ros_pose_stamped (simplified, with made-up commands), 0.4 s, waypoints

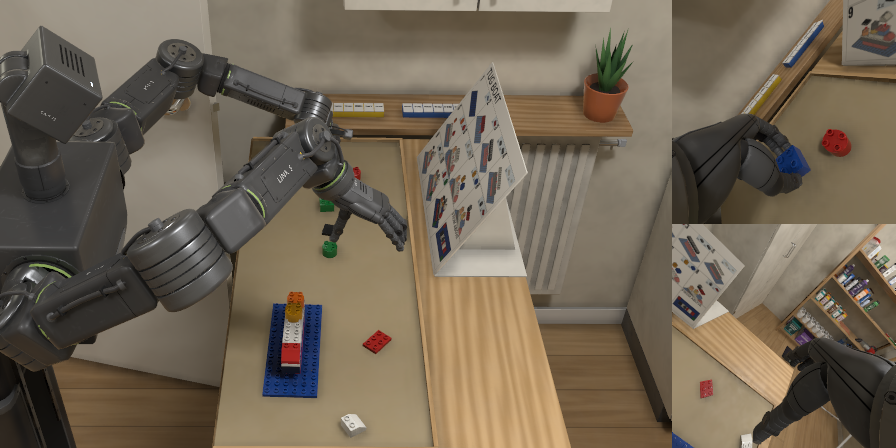R 538 -7 330, 0 0 -100, 100 0 0, 81, tips 13 -10 103, 18 89 104, 3 90 105, -11 90 102, -24 88 86. L 482 603 56, -1 0 -100, -26 -96 1, 27, tips 12 -17 105, 20 -56 105, 5 -57 105, -8 -34 48, -18 -35 43. Base. Camera 476 -999 1172, 1 77 -64, 100 0 1
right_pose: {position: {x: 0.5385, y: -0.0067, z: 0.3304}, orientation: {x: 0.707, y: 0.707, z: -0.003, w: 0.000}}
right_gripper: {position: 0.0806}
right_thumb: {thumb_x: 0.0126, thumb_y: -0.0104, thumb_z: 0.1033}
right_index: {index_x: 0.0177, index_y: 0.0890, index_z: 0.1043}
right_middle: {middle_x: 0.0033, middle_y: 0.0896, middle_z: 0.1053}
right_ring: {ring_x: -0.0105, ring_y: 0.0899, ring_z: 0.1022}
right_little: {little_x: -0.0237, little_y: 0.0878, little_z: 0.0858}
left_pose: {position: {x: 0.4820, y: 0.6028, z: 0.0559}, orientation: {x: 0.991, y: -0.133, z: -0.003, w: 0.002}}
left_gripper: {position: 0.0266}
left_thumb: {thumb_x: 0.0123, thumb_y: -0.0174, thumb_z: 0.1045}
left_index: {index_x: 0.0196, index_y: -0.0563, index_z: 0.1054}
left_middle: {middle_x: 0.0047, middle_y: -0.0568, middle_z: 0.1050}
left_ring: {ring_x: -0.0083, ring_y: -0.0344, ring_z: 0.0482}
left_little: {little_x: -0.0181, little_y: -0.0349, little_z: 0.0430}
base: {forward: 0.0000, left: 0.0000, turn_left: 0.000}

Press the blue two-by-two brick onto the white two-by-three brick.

right_pose: {position: {x: 0.5355, y: -0.0110, z: 0.3319}, orientation: {x: 0.707, y: 0.707, z: -0.001, w: 0.000}}
left_pose: {position: {x: 0.4798, y: 0.5998, z: 0.0593}, orientation: {x: 0.991, y: -0.133, z: -0.002, w: 0.001}}
left_gripper: {position: 0.0121}
left_thumb: {thumb_x: 0.0137, thumb_y: -0.0344, thumb_z: 0.1006}
left_index: {index_x: 0.0184, index_y: -0.0463, index_z: 0.1027}
left_middle: {middle_x: 0.0045, middle_y: -0.0492, middle_z: 0.1024}
left_ring: {ring_x: -0.0087, ring_y: -0.0358, ring_z: 0.0469}
left_little: {little_x: -0.0180, little_y: -0.0353, little_z: 0.0426}
base: {forward: -0.0437, left: -0.0621, turn_left: -0.002}
